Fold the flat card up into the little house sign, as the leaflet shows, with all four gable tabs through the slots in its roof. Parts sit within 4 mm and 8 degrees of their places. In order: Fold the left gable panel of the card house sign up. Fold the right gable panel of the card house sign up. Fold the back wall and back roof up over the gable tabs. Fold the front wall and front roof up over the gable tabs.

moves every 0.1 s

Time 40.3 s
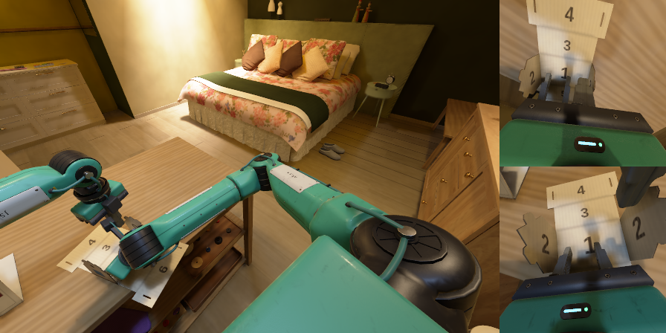C540 R403642314437575520530500595044e510596360 L401624331500600500531500595000e362562246

L496500485
L491500470
L487499459
L487499457
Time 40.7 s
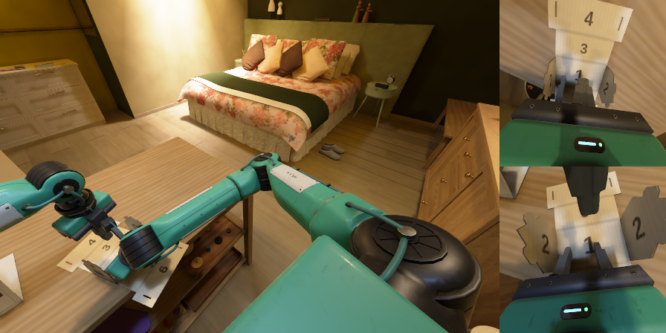C540 R403642314437575520530500595044e510596360 L397624319500600501531500595000e357562237

L488500461e484496465
L490500467
L493499477
L496499485
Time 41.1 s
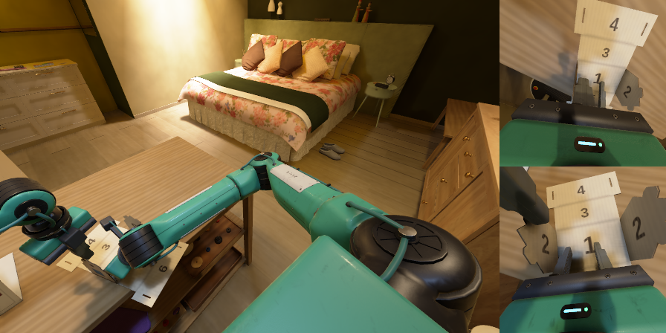C540 R403642314437575520530500595044e510595360 L393623308500600501531499595000e351560224

L499500493499500500500
R501507500 L500500498
L502500505
L503499508
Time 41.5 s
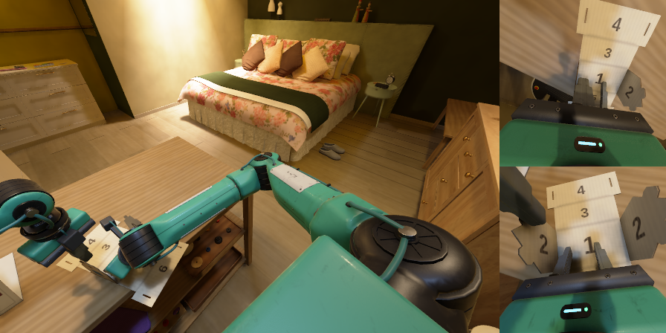C540 R403642314437575520530500595044e510596360 L393623308500600500531500595000e351560223

L503499507
hold
hold
L500500499
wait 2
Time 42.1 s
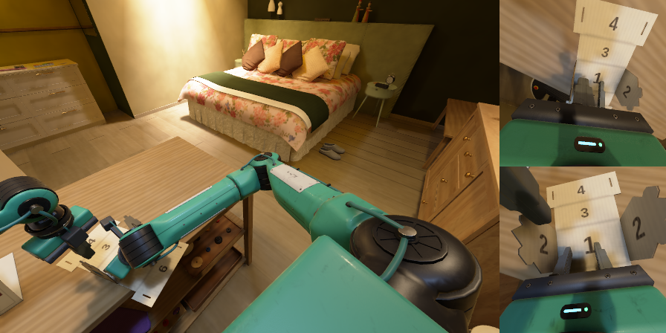C540 R403642314437575520530500595044e510596360 L394623309500600500531500595000e351560225

L491500508
L480500517
L468500525
L461500530
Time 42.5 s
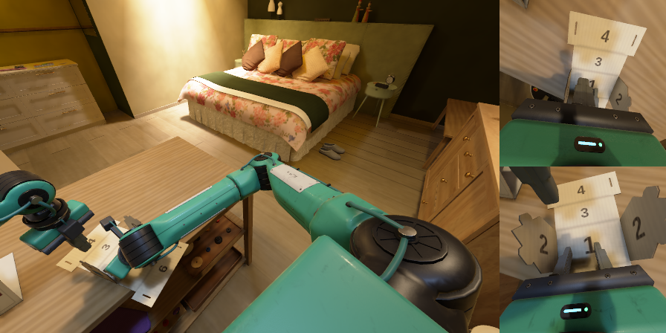C540 R403642314437575520530500595044e510596360 L386623315500600499531500595000e352561227

L458500533
L460500533
L468500526
R501506499 L478499517
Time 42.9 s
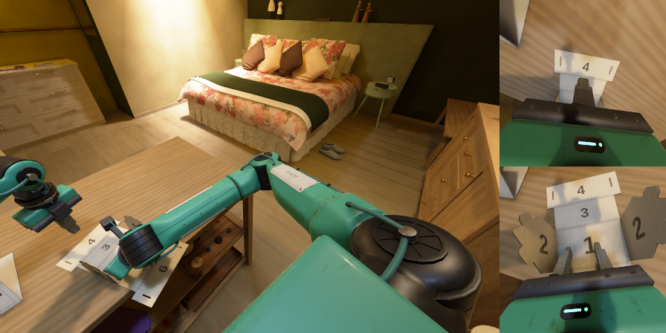C540 R403642314437575520530500595044e510596360 L370624327500600499531501595000e356562235

L489499508
hold
hold
hold
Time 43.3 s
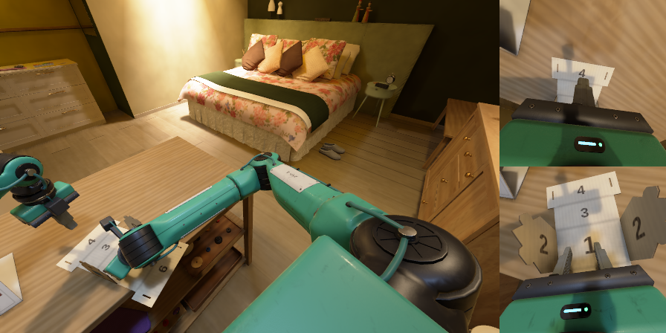C540 R403642314437575520530500595044e510596360 L367624330500600499531501595000e356562236

hold
L494510502
L487522505501500501500
L483534506501500502500
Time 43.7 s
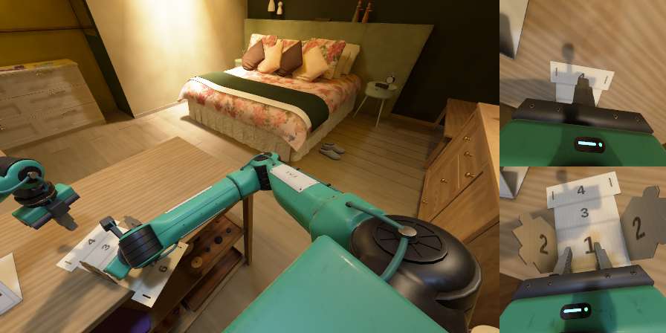C540 R403642314437575520530500595044e510596360 L365628331500600500531500595000e357564237

L482537506
L488533503501500501500
L496524501501500501500
L501515499
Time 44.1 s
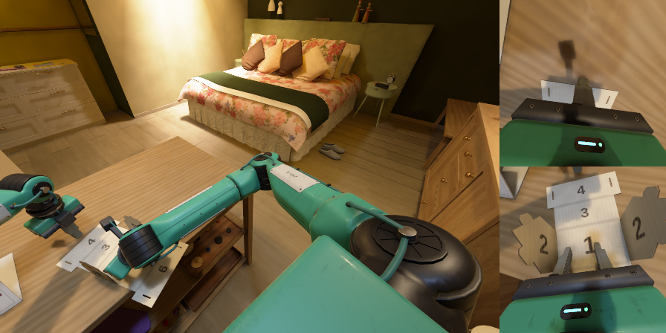C540 R403642314437575520530500595044e510596360 L360641332498600501531500595000e358571239

L502508499
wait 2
L500500500
hold
L501500500
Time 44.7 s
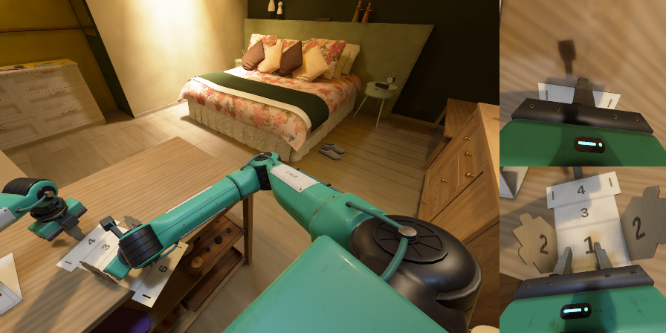C540 R403642314437575520530500595044e510596360 L360644332498600501531500595000e358572239

L503500499
L505500498
L506500497
L506500498
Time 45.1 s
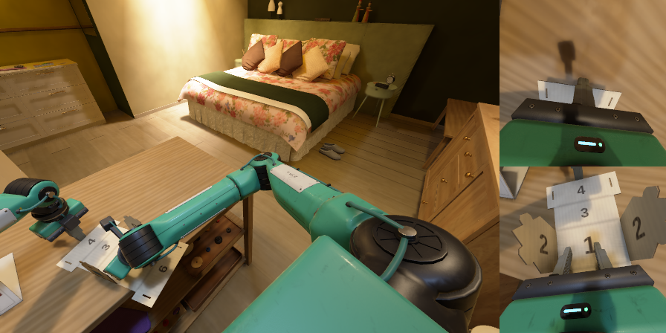C540 R403642314437575520530500595044e510596360 L361644332497600501531500595000e358572238

L505498498
L504496499
R501507500 L499495500
R501506500 L495496501
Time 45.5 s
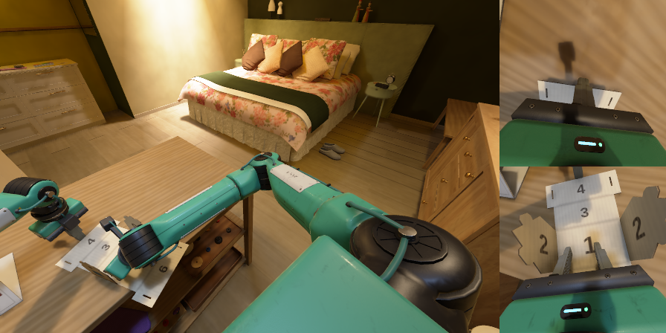C540 R404642314437575520530500595044e510596360 L361643332497600501531500595000e358571238

L496500501e502498504
L500505500
R501507500 L505504499
L508499498
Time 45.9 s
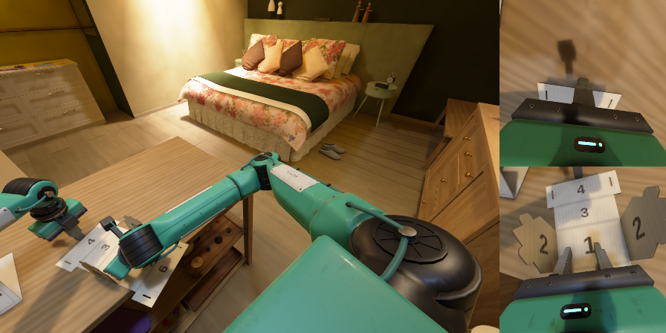C540 R403642314437575520530500595044e510596360 L361644332498600501531500595000e358571239

L507491498500500499500
L506483498499500497500
R501506500 L508478497
L510477497
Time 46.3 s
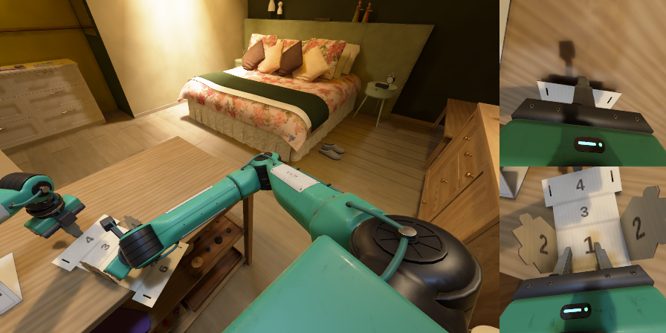C540 R404642314437575520530500595044e511596360 L362639331499600501531500595000e358568238

L512476496
L515475495
L519474494
L521474493
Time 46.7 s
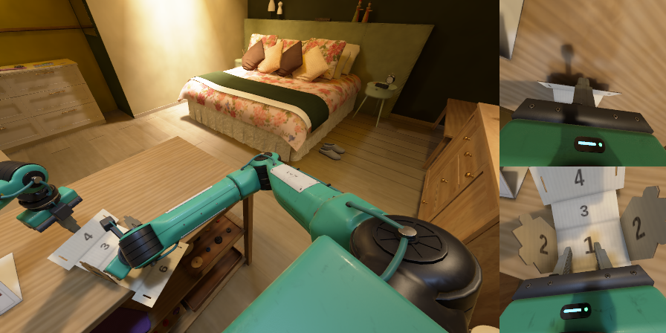C540 R404642314437575520530500595044e510596360 L367628330499600500531500595000e356563236

L523477493
L524483492
L524489492
L524493492
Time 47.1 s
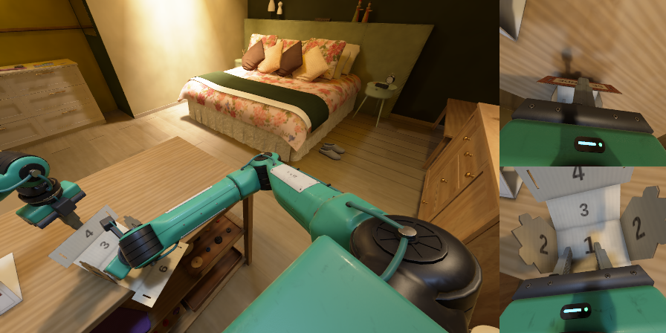C540 R403642314437575520530500595044e510596360 L376620327499600501531500595000e356560235

R501507500 L524497492
L523500492
L521502493
L519504494
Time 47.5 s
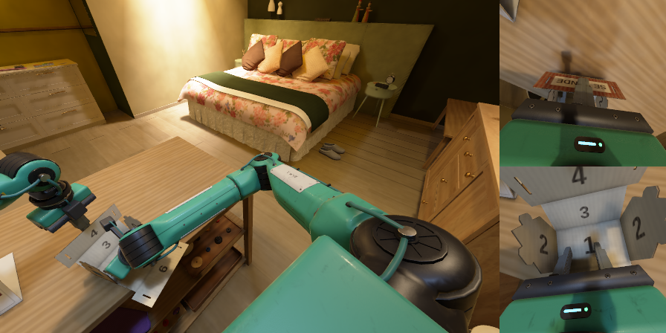C540 R403642314437575520530500595044e510596360 L385620324499600501531500595000e355559235

L518504494
L515504495
L509502497
hold
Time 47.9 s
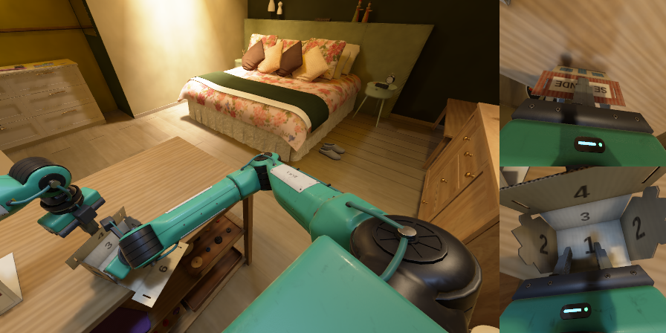C540 R403642314437575520530500595044e510596360 L391621322500600501531500595000e355560235

hold
hold
hold
L501500499
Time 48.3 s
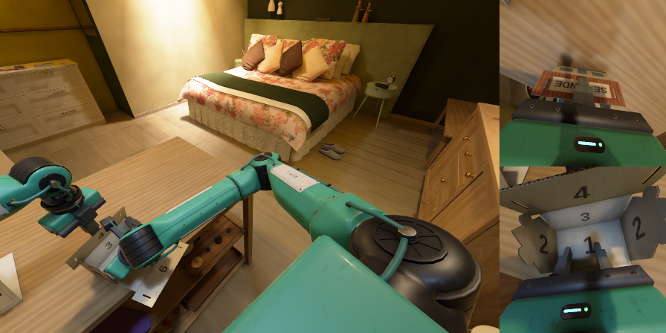C540 R403642314437575520530500595044e510596360 L391621322500600500531500595000e356560235

L502501499
L504501498
L504501498
L504501499
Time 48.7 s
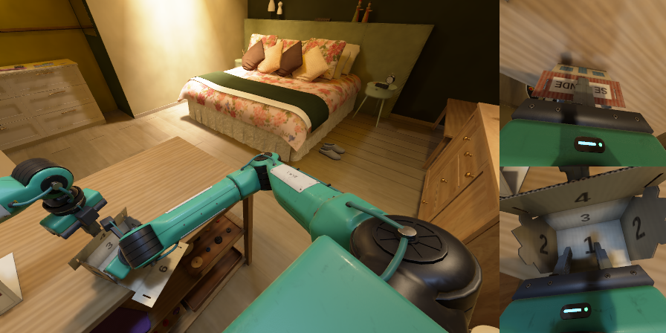C540 R403642314437575520530500595044e510596360 L393622322500600500531500595000e356561235

L504502499
L505502499
L504502498
L504502498
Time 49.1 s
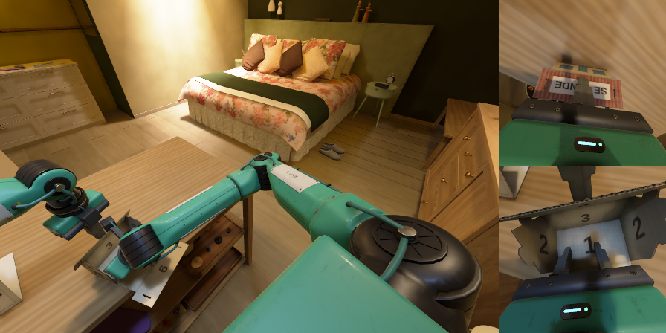C540 R403642314437575520530500595044e510596360 L394623321500600501531500595000e356561235

L504502498
L504503499
L504503499
L505504498
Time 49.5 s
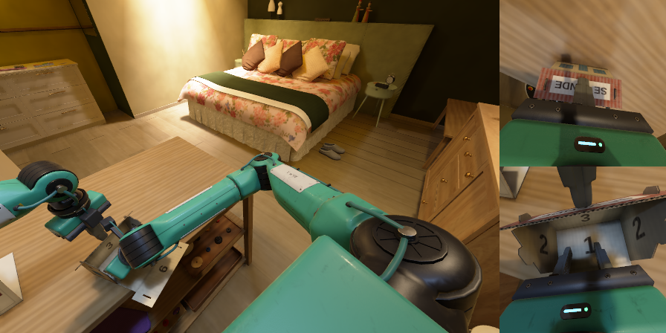C540 R403642314437575520530500595044e510596360 L395623321499600501531499595000e356561235

L500500500
hold
hold
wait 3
R501503500
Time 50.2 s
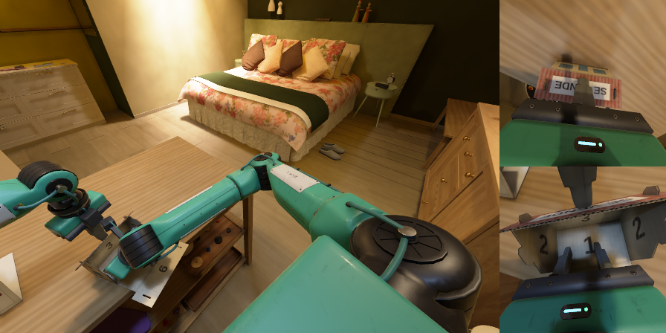C540 R403642314437575520530500595044e510596360 L395623321500600500531500595000e356561235

R502498500
R509493498499500498500
R519487496498500495460
R532485493497500490460
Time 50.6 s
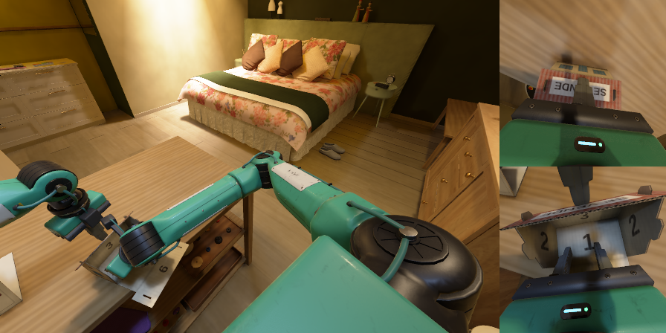C540 R407639313440578518530500595043e512594361 L395623321500600500531500595000e356561235

R541487491495500485460
R546489490494500483479e510481509
R546489490494500483500e509481508
R546489490495500482500e509484508
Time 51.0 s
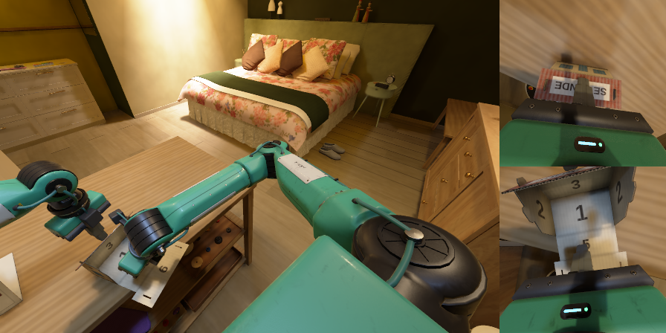C540 R425634309458590512530501595000e516587365 L395623321500600500531500595000e356561235

R546489490495499482500e508486506
R540491492495499485500e508489504 L501499499
R530492493496500489500
R518495496498500493500
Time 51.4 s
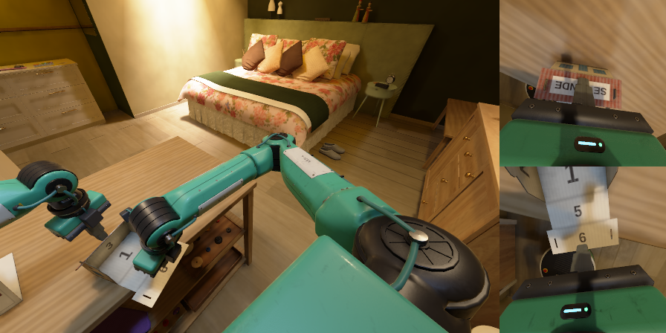C540 R441631306478597506529501596000e519582367 L395623321500600500531500595000e356561235

R507498498
hold
hold
hold
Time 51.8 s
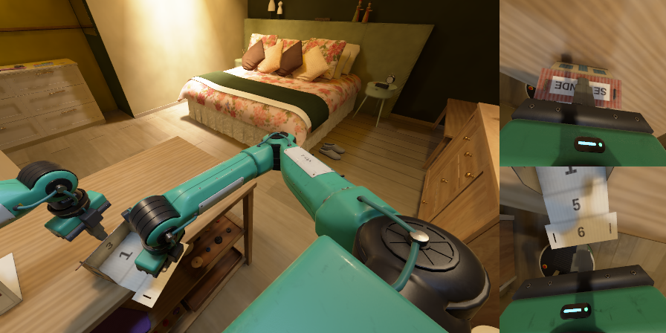C540 R442630306480598505529501596000e519582367 L395623321500600500531500595000e356561235

hold
hold
R500500499
hold
R500500499
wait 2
R506507497498500494500
R511515495497500488500
R512519495496500485500
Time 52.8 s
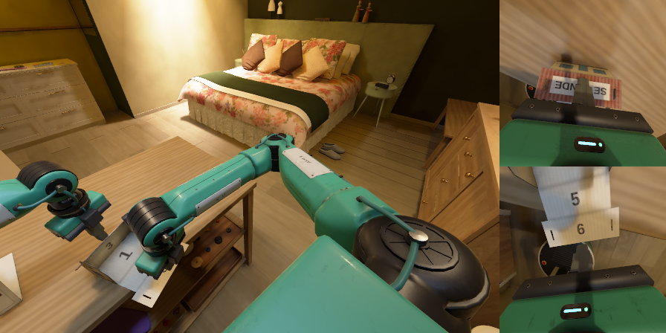C540 R443632305486599504529501596000e517583366 L395623321500600500531500595000e356561235

R510520496496500485500
R506520497497500490500
R502519498
R500513499
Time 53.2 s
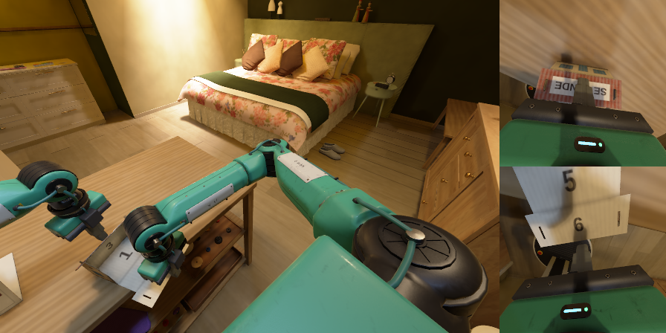C540 R447642304503600499530500596000e515587365 L395623321500600500531500595000e356561235

R499508500
R497504501
R496502501
R495500501
